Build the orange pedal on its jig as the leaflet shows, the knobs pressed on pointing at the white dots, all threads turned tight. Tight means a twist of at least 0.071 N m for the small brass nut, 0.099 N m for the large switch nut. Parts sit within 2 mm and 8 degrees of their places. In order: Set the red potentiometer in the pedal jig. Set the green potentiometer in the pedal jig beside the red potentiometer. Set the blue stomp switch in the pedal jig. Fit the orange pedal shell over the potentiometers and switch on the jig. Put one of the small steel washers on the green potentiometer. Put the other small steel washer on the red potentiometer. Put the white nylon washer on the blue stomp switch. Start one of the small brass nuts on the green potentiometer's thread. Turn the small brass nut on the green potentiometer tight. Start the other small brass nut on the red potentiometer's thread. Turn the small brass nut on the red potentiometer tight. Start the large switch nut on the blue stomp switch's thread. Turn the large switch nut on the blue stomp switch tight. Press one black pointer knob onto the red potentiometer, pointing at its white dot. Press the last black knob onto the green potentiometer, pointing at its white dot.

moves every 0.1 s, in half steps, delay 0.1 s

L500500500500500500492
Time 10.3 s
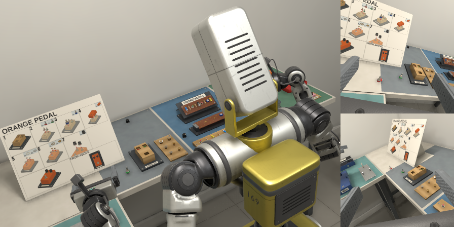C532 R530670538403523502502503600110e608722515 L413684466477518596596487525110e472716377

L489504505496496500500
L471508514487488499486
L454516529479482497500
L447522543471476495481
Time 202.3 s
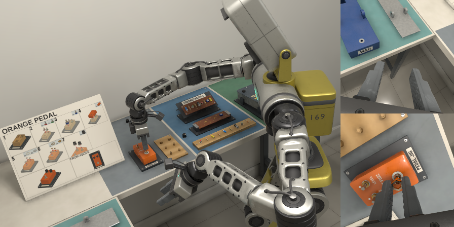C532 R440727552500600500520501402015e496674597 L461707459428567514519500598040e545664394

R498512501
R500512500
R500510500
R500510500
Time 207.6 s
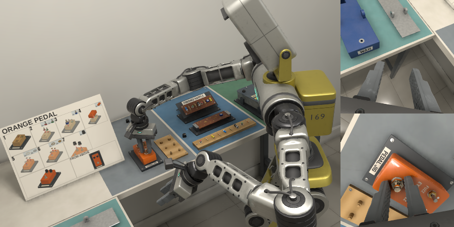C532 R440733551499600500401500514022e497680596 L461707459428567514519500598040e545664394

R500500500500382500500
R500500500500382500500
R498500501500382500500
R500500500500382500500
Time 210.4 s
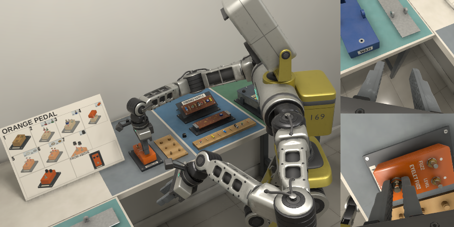C532 R440733551500600500474500597015e498683595 L461708459428568514519500598040e545664394

R500500500500618500500
R500500500500618500500
R500500500500618500500
R500500500500618500500
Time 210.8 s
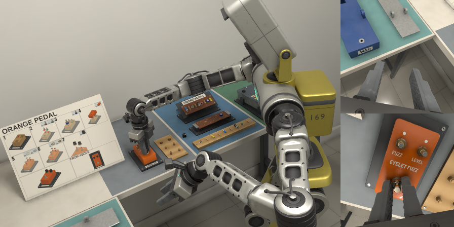C532 R440733551500600500559500580015e498685594 L461707459428567514519500598040e545664394

R500500500500620500500
R500500500500620500500e504520488
R500500500502618499500
R500500500502602499510
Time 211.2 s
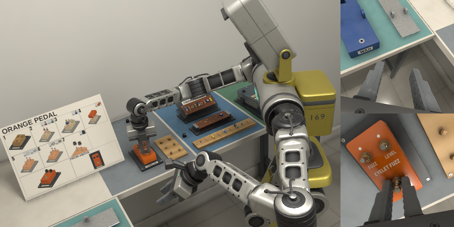C532 R440733551500600500600500504015e499688592 L461707459428567514519500598040e545664394

R500500500500520500507
R500502500500430500500
R500500500500388500500
R500500500500382500500
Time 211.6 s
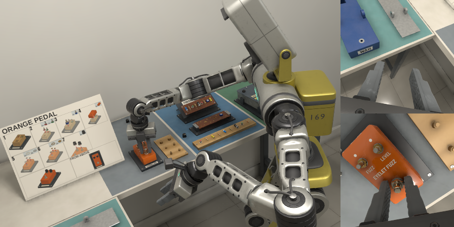C532 R440734552500600501600500509022e499689592 L461707459428567514519500598040e545664394

R500498500498382501500
R500500500500382500500
R500500500500382500500
R500500500500382500500
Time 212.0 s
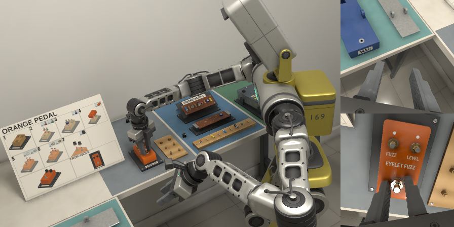C532 R440733551500600501555500583022e498685594 L461707459428567514519500598040e545664394

R500500500500380500500
R500500500500380500500
R500500500500382500500
R500500500500382500500
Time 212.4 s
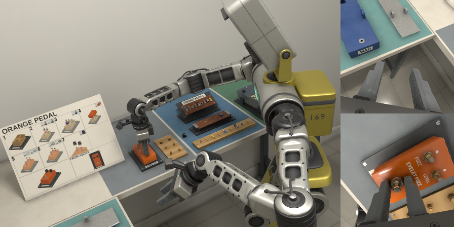C532 R440734552500600501469499595022e498682595 L461707459428567514519500598040e545664394

R500500500500382500500
R500500500499382498500e501498502
R500500500500382500500
R500500500500380500500
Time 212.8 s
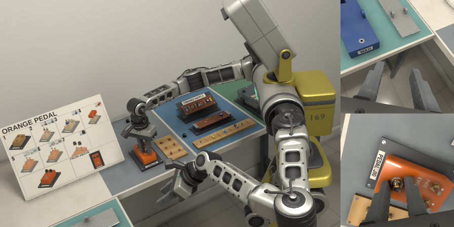C532 R440734552500600500411500546022e497681596 L461707459428567514519500598040e545664394

R500498500500380500500
R498500501500382500500
R500500500500382500500
R500500500500382500500
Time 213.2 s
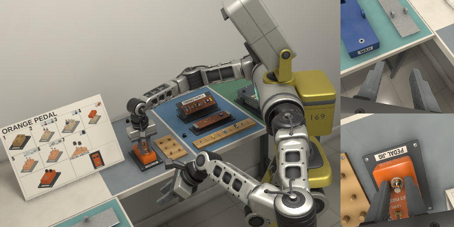C532 R440734551500600500413500450022e497679596 L461707459428567514519500598040e545664394

R500500500500382500500
R500500500500382500500
R500500500500382500500
R500500500500390500500
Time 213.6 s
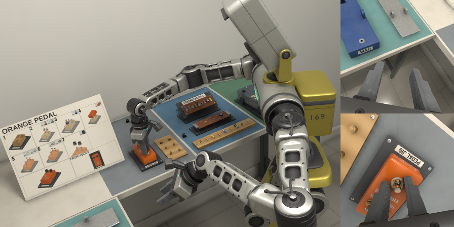C532 R440733551500600499484499401022e497677597 L461707459428567514519500598040e545664394

R500500500500430500500
R500500500500474500500
hold
hold
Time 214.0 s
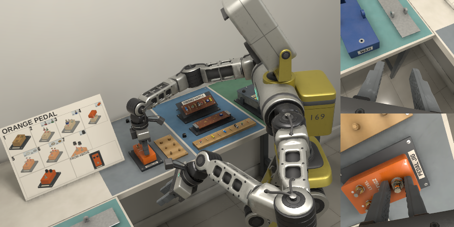C532 R440734551500600499527499404022e496676597 L461707459428567514519500598040e545664394

R500500500500550500495
R500500500500600500500
R500500500500618500495
R500500500500618500500e501512497
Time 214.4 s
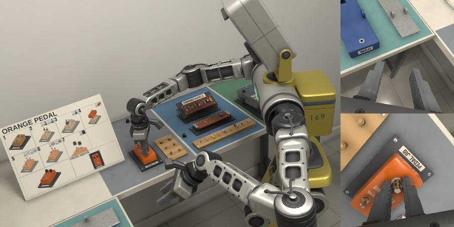C532 R440734551500600499480499402016e497676597 L461707459428567514519500598040e545664394

R500500500500618500500
R501500502500620500500
R501500502500620500495
R501500502500618500500
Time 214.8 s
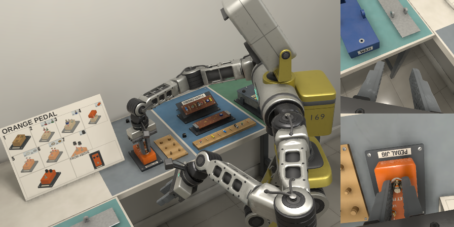C532 R440734551499600500411499455015e497678596 L461708459428568514519500598040e545664394

R500500500500618500500
R501500502500620500500
R501500502500620500500
R501500502500618500500e501514494
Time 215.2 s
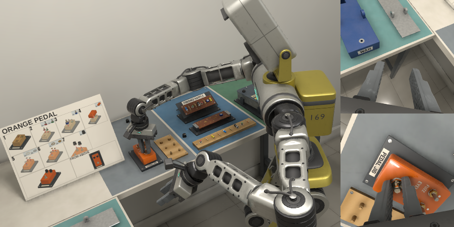C532 R440734551499600500409499541015e497680596 L461707459428567514519500598040e545664394

R501500502502618499500
R501500502500618500500
R500500500500618500500
R500500500500620500500
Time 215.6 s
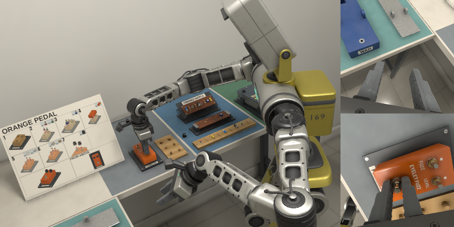C532 R440734551499600500474500597015e498682595 L461708459428567514519500598040e545664394

R500500500500620500500
R501500502500618500500
R501500502500618500500e502516492
R500500500500618500500
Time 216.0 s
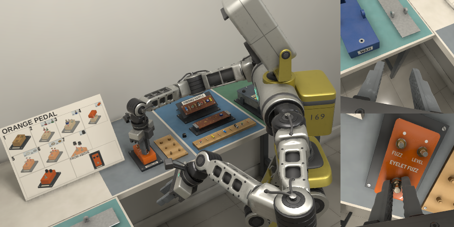C532 R440734551500600500559500581015e498684594 L461708459428568514519500598040e545664394

R500500500502618499500
R500500500500620500500
R500500500500620500500
R501500502500602500510
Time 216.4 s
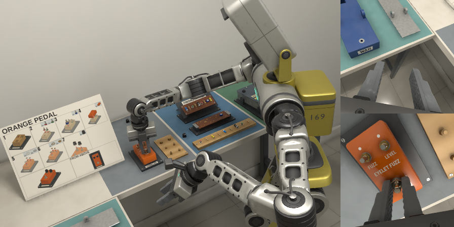C532 R440734551500600500600500504015e499688592 L461708459428567514519500598040e545664394

R500500500500518500507
R500500500500430500500
R500500500500390500500
R500500500500382500500
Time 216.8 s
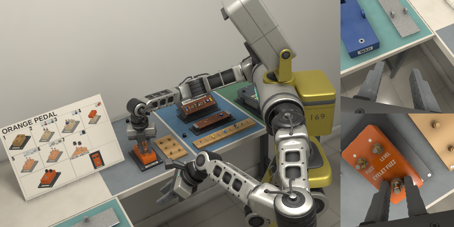C532 R440734552500600500600500509022e499688592 L461707459428567514519500598040e545664394

R500500500500382500500e498492504
R500500500500382500500
R500500500500380500500
R500498500500380500500
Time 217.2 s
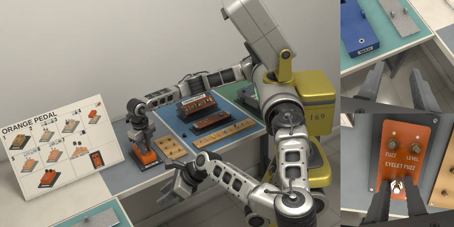C532 R440734552500600500564500576022e498686594 L461707459428567514519500598040e545664394

R500500500500382500500
R500500500500382500500
R500500500500382500500
R500500500500382500500
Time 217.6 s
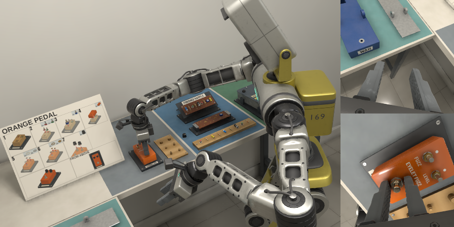C532 R440734552500600500470499595022e498683595 L461707459428567514519500598040e545664394

R500500500500382500500
R500500500500382500500
R500500500500380500500
R500498500500380500500
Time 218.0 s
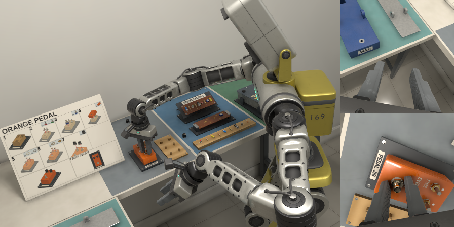C532 R440734551499600500407499536022e497680596 L461707459428567514519500598040e545664394

R500500500500382500500e497496499
R500500500499382498500
R500500500500382500500
R498500501500382500500
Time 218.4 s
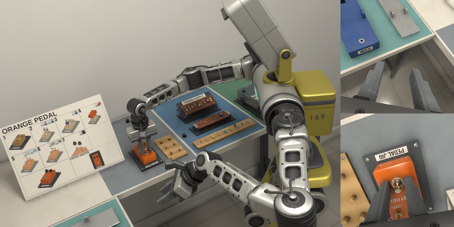C532 R440734551500600499413500450022e497679596 L461708459428567514519500598040e545664394

R500500500500382500500
R500500500500380500500
R500500500500380500500
R500500500500390500500
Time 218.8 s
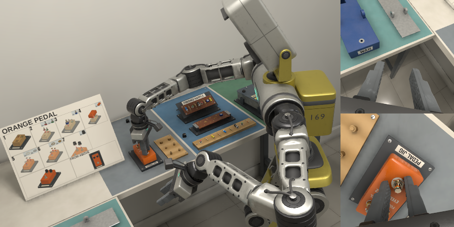C532 R440734552500600499485499401022e497677597 L461707459428567514519500598040e545664394

R499500498500432500500
R500500500500476500500
R500500500500496500500
hold
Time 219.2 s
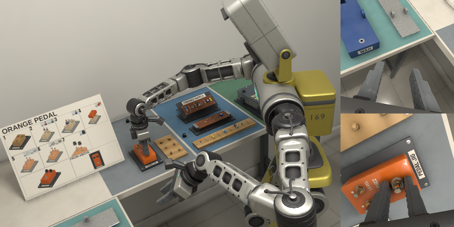C532 R440734551500600499526499404022e496676597 L461707459428567514519500598040e545664394

R500500500500508500495
R502500499500550500500
R500500500500594500495
R500500500500614500500e502512499
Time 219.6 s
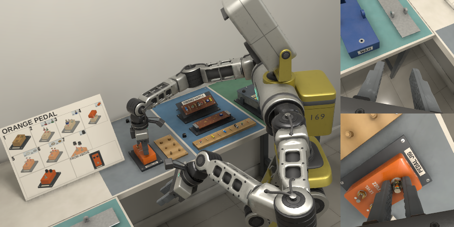C532 R440734551500600499501499400016e496676597 L461707459428567514519500598040e545664394

R500500500500618500500
R500500500500620500500
R501500502500620500495
R501500502500618500500
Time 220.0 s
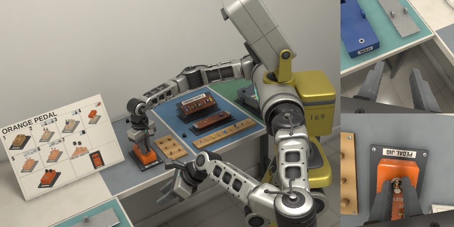C532 R440734551500600500431499428015e497678596 L461707459428567514519500598040e545664394

R499500503500618500500
R499500503500620500500
R501500502500620500500
R500500500502618499500
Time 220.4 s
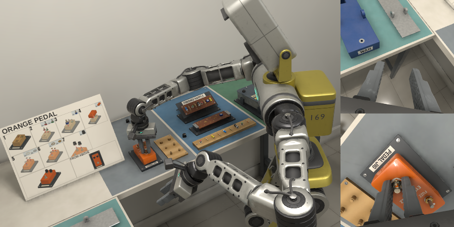C532 R440734551499600500402499520015e497679596 L461707459428567514519500598040e545664394

R500500500502618499500e505516492
R501500502500618500500
R501500502500618500500
R500500500500620500500
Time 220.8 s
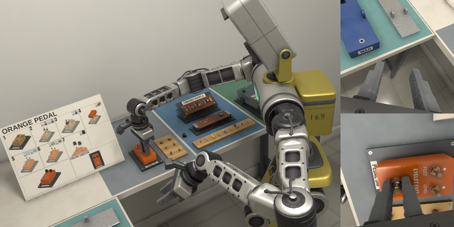C532 R440734551500600500453500589015e498682595 L461707459428567514519500598040e545664394

R500500500500620500500
R500500500500618500500
R500500500500618500500
R500500500502618499500
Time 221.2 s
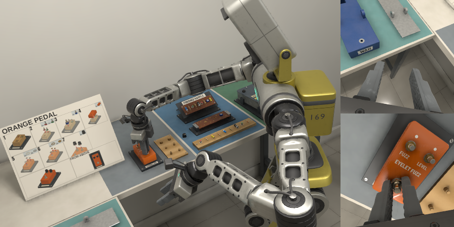C532 R440734551500600500540500592015e498684594 L461708459428567514519500598040e545664394

R500500500500618500500
R500500500500620500500
R501500502500620500500
R500500500500618500500e505520490
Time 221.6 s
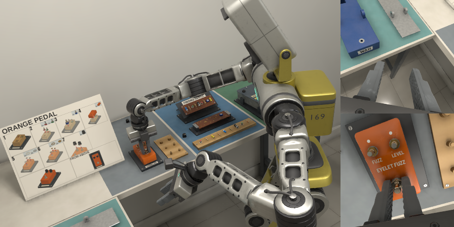C532 R440734551500600500597500526015e498686593 L461707459428567514519500598040e545664394

R500500500500602500510
R500500500502520499507
R500500500502430499500
R500500500500388500500
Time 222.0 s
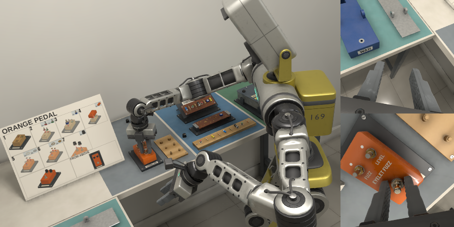C532 R440734551500600500599500488022e499689592 L461707459428567514519500598040e545664394

R501500502500382500500
R500500500500382500500
R500500500499382498500
R500500500499382498500
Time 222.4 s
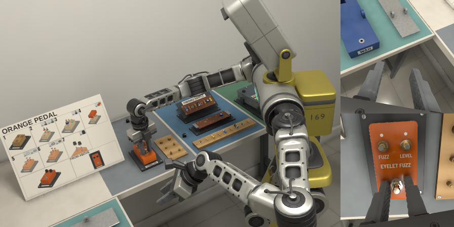C532 R440734552500600501572499569022e498686593 L461707459428567514519500598040e545664394

R500500500500382500500
R500500500498380501500
R500500500498380501500
R500500500500382500500
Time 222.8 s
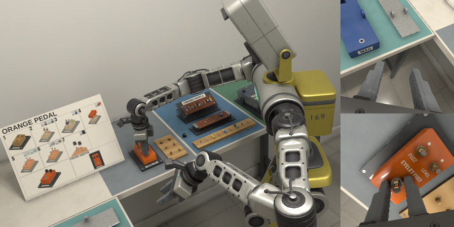C532 R440734552500600500503500600022e498683595 L461707459428567514519500598040e545664394

R499498498500382500500
R500500500500382500500
R500500500500382500500e498496501
R500500500500382500500
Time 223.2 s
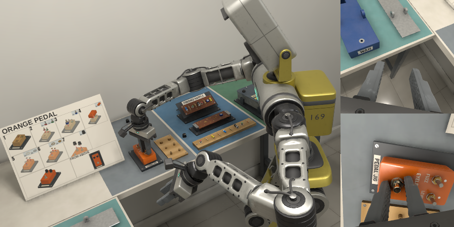C532 R440734552500600500417499556022e497680596 L461707459428567514519500598040e545664394

R500500500500380500500
R500500500500380500500
R500500500500382500500
R500500500500382500500
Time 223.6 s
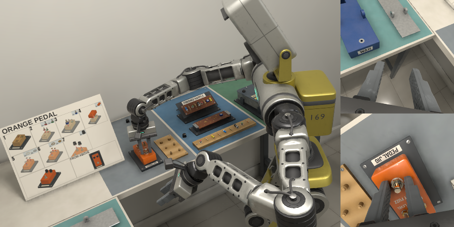C532 R440734551499600500405499470022e497679596 L461707459428567514519500598040e545664394

R498500501500382500500
R500500500500382500500
R500500500500382500500
R500500500502380499500
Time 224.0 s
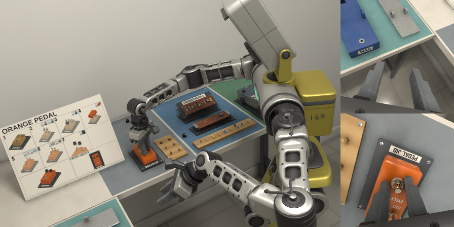C532 R440734551499600499463499407022e497677597 L461707459428567514519500598040e545664394

R500500500502390499500
R500500500500432500500
R500500500500474500500
hold
